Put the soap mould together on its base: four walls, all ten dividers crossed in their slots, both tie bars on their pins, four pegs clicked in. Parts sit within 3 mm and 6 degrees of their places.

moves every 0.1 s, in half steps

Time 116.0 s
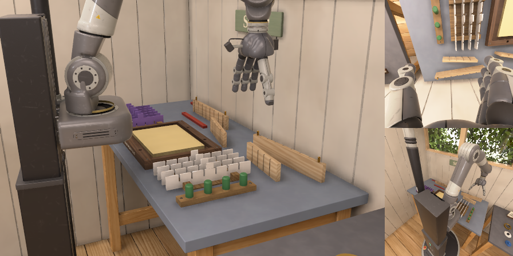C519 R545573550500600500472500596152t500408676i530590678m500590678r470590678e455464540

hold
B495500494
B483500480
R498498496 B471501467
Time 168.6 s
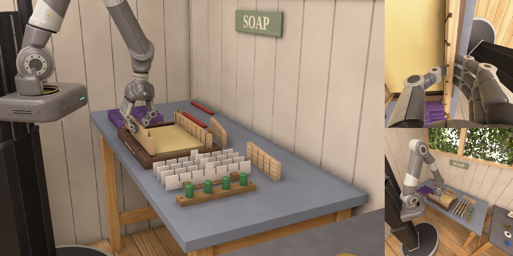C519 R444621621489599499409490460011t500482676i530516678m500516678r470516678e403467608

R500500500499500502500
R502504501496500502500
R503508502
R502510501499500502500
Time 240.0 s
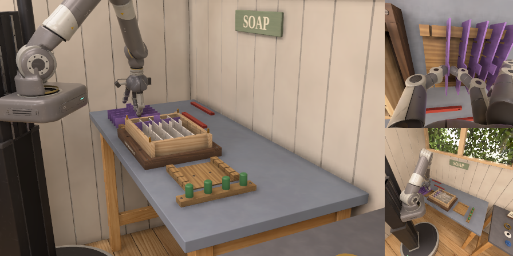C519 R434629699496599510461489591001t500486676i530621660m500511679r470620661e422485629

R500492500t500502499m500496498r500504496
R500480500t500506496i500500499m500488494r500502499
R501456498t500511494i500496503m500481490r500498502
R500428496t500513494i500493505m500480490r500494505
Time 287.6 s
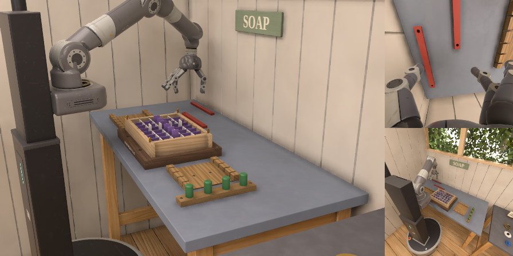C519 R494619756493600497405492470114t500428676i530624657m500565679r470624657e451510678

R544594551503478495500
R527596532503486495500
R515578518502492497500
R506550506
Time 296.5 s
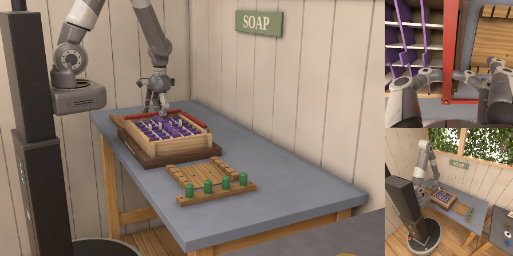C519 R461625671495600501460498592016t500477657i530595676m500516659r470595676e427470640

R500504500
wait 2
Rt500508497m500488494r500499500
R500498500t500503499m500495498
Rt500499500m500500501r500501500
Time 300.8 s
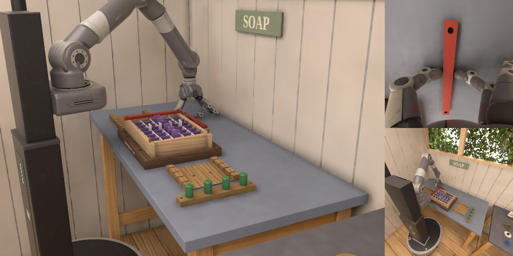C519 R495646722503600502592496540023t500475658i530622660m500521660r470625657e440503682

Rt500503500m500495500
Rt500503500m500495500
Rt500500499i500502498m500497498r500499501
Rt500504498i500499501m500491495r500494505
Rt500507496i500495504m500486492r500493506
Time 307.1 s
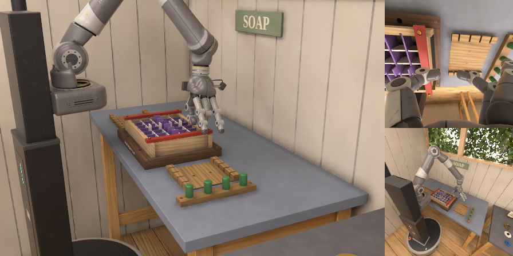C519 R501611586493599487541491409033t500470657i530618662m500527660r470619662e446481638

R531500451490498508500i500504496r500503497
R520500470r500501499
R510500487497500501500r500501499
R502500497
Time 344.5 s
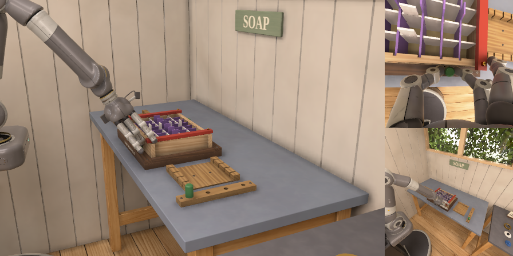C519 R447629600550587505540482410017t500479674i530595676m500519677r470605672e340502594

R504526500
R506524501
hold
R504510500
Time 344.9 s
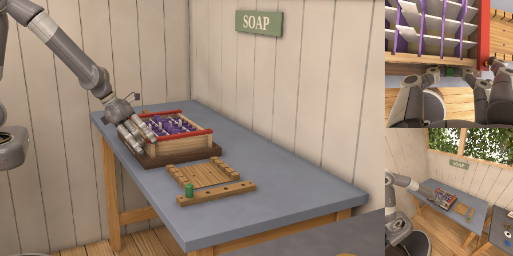C519 R447630600550586505540482410017t500480674i530597675m500520677r470605672e342502594

R503502499
R503500499
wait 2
R504500500t500511496m500482493r500501499
Rt500501500i500501500m500499500r500501500
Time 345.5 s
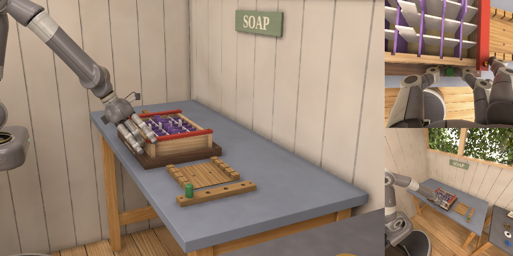C519 R447630600549587504540482410017t500479674i530597675m500520678r470604673e341502595

R504498500t500498500i500501500m500501500r500501500
R504494500t500497500i500499500m500502500
R504482500t500496500i500499500m500503500
R503466502t500496500i500501499m500504500r500501499
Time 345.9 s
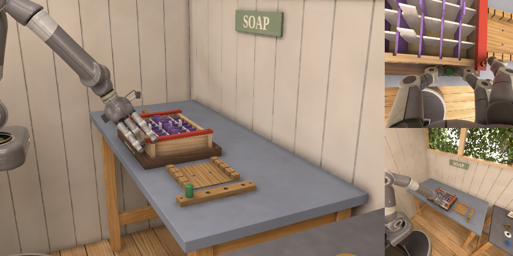C519 R447628599549587504540482410024t500475675i530596675m500523678r470604673e340502594

R504438500
R507420492t500497500
R515426474
R525448454i500510495r500511493
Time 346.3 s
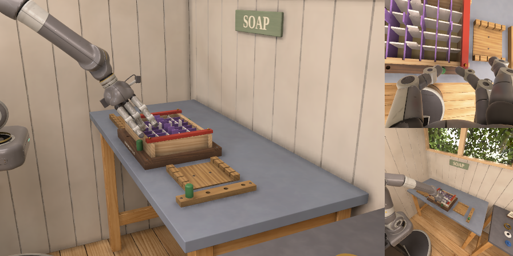C519 R449614597550587504539482410030t500473675i530598674m500526678r470602674e332501589

R540472428t500499501i500514492m500501500r500517488
R551490405498500499500t500499501i500519488r500514490
R558498393i500516489
R560500387498500499500i500513491r500511491
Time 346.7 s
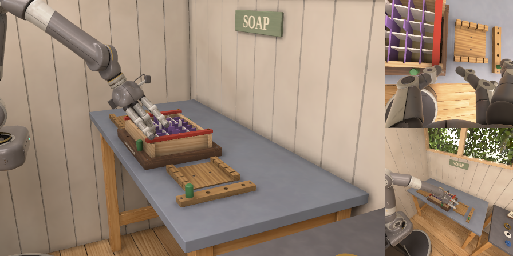C519 R459610578549587504539481410032t500471675i530617663m500526678r470613666e340502591

R560500382497500498500i500506495r500511491
R560500382498500496500i500503497
R559500384
R561500385498500496500i500502498r500502498
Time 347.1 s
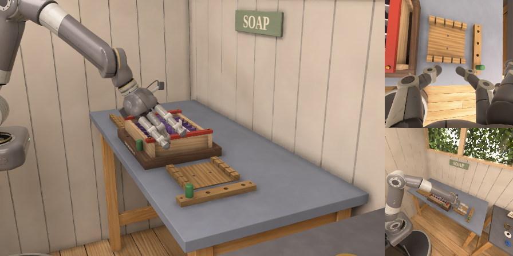C519 R475610548550586503539480410032t500471676i530624657m500527678r470624658e358507588

R561502385
R560510387e580546463
R556534394498502496500r500502498
R552560403
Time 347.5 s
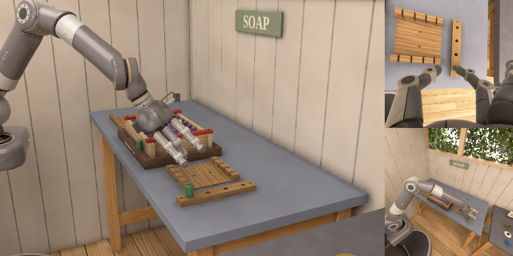C519 R488616524551586502539479410032t500471676i530624657m500527678r470623659e376518579

R539580426
R525588450
R512570475t500499500
R504544493
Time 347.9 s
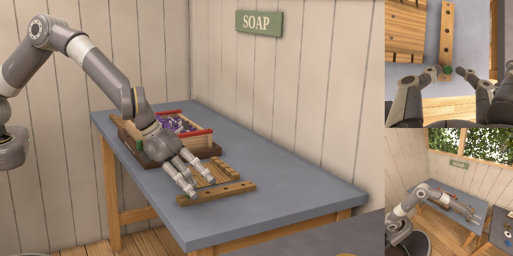C519 R493632514551586501539478410032t500471676i530624657m500527678r470623659e388530569

R499518502
R500504504498500499500
hold
hold
Rt500504500m500496500r500502498
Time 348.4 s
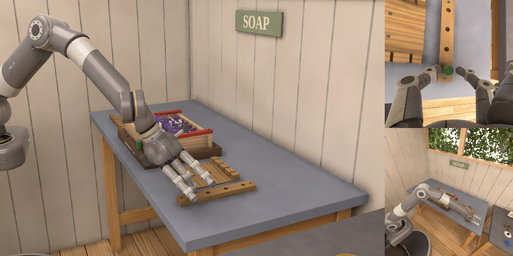C519 R493633514552585501539477411033t500471676i530624657m500527678r470623659e388530569

Rm500495500
R500500500t500504500m500495500
Rt500504500m500495500
Rt500504500m500495500
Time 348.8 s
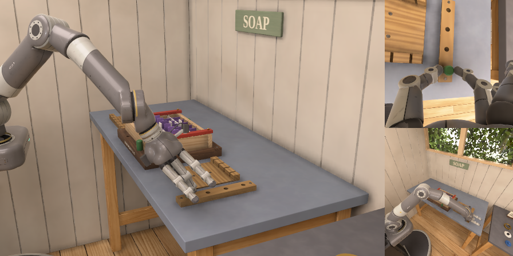C519 R493633514552585501539477411024t500475676i530624657m500521678r470622660e388530569

Rt500501500m500495500
Rt500504499i500499501m500493497r500502498
Rt500512495i500497503m500480491r500499501
Rt500521492i500494505m500470485r500496504
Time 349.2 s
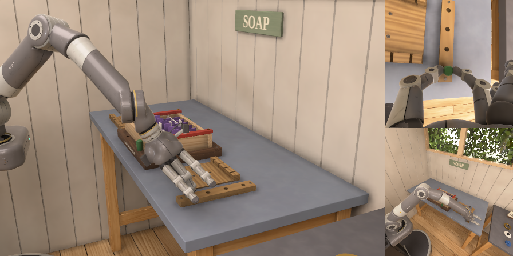C519 R493633514552585501539477411019t500476675i530623658m500518677r470620661e388530569

Rt500523490i500492506m500469484r500493506
R500498500i500492506m500469485r500492506
R500484500i500492506r500492506
R500466500i500492505r500493505
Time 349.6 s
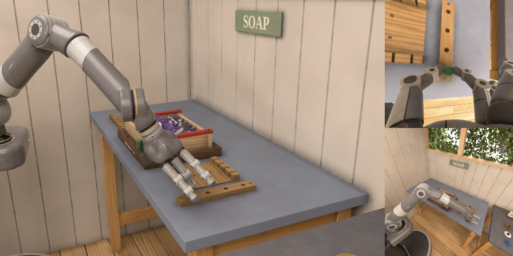C519 R493632514552585501539478410017t500477675i530614665m500517677r470613667e388530569

R496436502i500492505r500494504
R493414512i500492505
R483402532i500493504r500497502
R472408555i500493504r500497502
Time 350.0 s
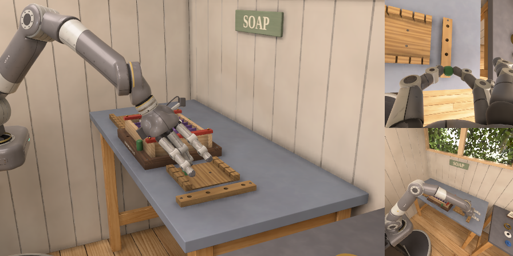C519 R491615518552585501538477411017t500477675i530605671m500518677r470607671e381522574

R459436581i500493504
R450464601501500503500r500499500
R444484615i500495503
R440496618i500495503r500499500
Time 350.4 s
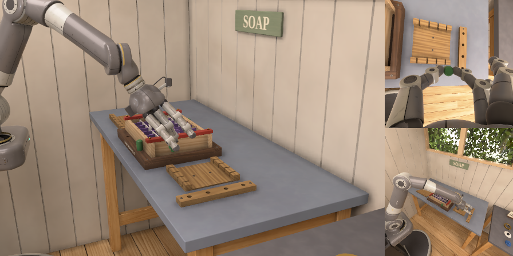C519 R479605542552585501538477410017t500477675i530597675m500517677r470604672e365511585

R440502618503498502500r500496502
R441502616
R440502618i500499500r500495502
R439502620501500503500
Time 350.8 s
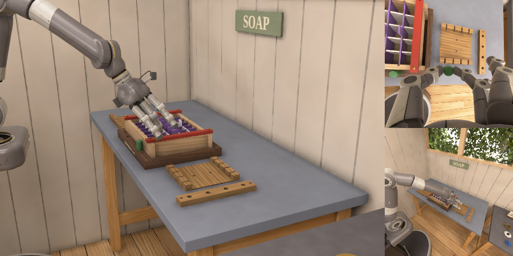C519 R465605568552585502539478410017t500477675i530594677m500517677r470599674e346503590

R440502618r500496502
R441502616502500504500r500496502
R440500618
R440500618
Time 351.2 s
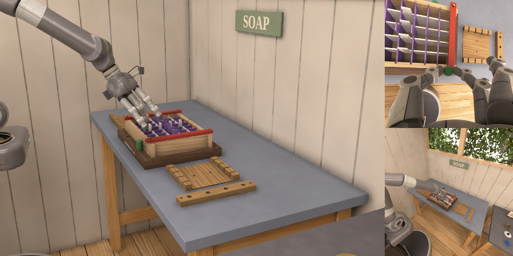C519 R452605594551586502539479410017t500477675i530594676m500517677r470595676e330500588

R441500616
R441502616
R441502616503500502500
R442504614
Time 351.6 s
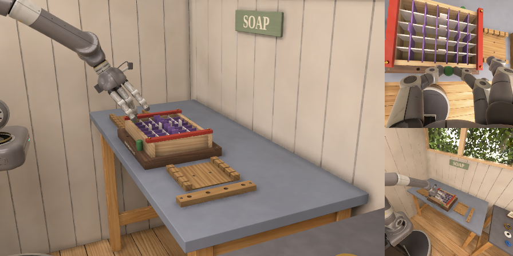C519 R439605620551586503539480410017t500477675i530594676m500517677r470595676e322500585

R446522603
R456544590
R469568565502498501500
R479580539
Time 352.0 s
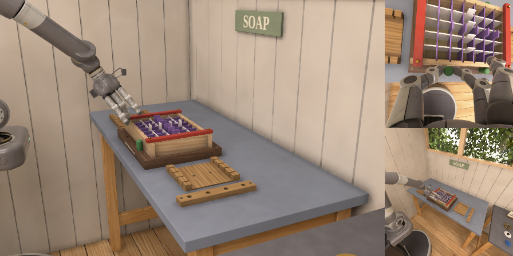C519 R430617637551586503539481410017t500477675i530594676m500517677r470595676e325500590

R490566517
R497542505
R498520499502500501500
hold
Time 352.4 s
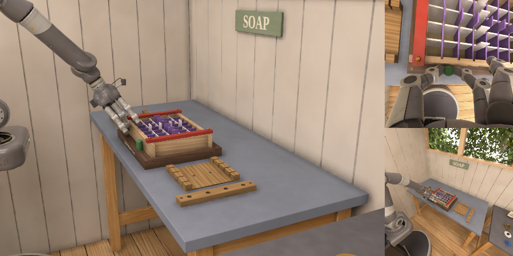C519 R429625638551586504539481410017t500477675i530594676m500517677r470595676e331501595

hold
R500500500
hold
Rt500522491m500470486
R505500499
R511500497499500502500
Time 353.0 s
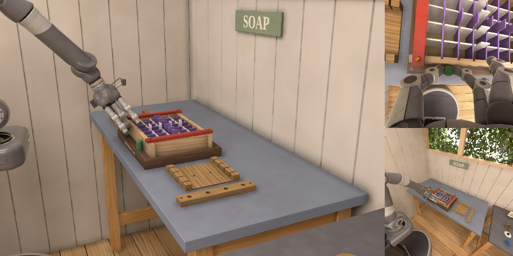C519 R429625638550586504539482410017t500477675i530594676m500518677r470595676e331501595

R510502499
R504506500
R504510500
R503512499
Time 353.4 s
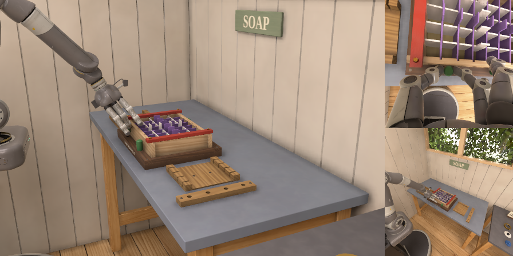C519 R430626638550587504540482410017t500477675i530594676m500518677r470595676e333501596

R502512501
R502512501
hold
R503504499
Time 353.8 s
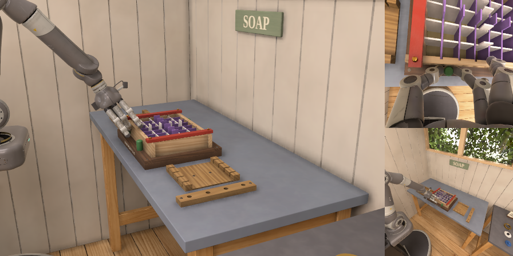C519 R430627638550587504540482410017t500477675i530594676m500518677r470595676e333501597

hold
hold
R503512499
R503522499
R504526500
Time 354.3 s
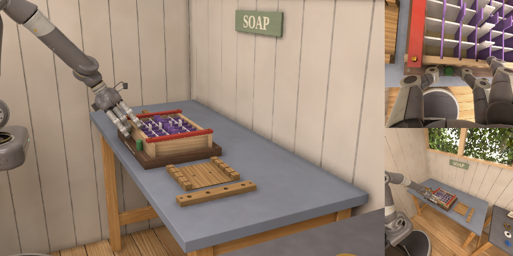C519 R430628638550587504540482410017t500477675i530594676m500518677r470595676e334501598

R505524499
R506522497t500519493m500467484
hold
R505508496
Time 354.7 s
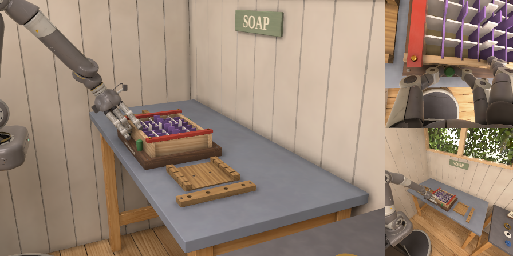C519 R430630639551586504540481410016t500479674i530595676m500518677r470595676e335502599

R504500498
R504500498
R504500498
hold
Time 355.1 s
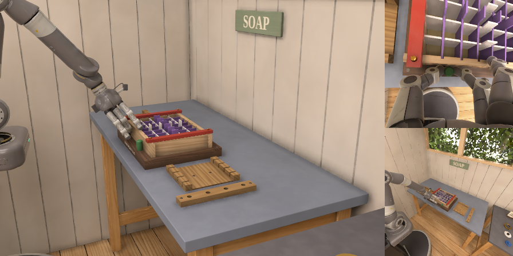C519 R430630638550587504540481410017t500478674i530595676m500518677r470595676e335502599

hold
Rt500510496m500483493
R504498498t500501500i500501500m500499500
Rt500498500i500501500m500501500
R503494499t500498500i500499500m500503500
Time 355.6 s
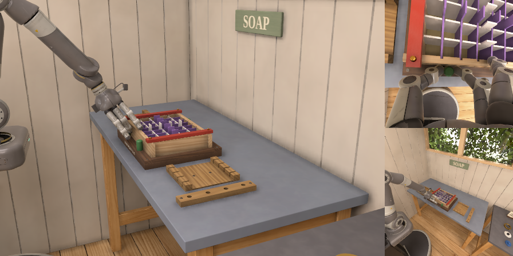C519 R430630638550587504540481410021t500476675i530596676m500520678r470595676e335502598

R503484499t500497500i500499500m500503499
R503468499t500492500i500508496m500510499r500509496
R500442500t500487500i500519490m500512500r500517491
R493418500t500486501i500520489r500521487
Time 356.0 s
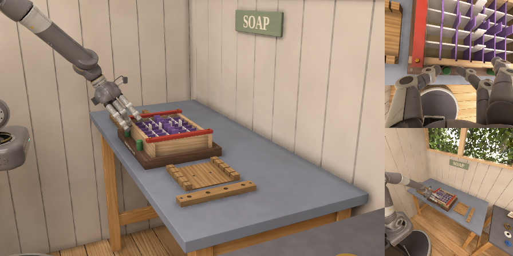C519 R430620638550587504539481410040t500467675i530607670m500530678r470606671e330501594

R472400500t500489501i500518488r500518487
R454392499t500498501i500512491r500512491
R455396497t500503500i500508493r500509493e436504435
R470410496
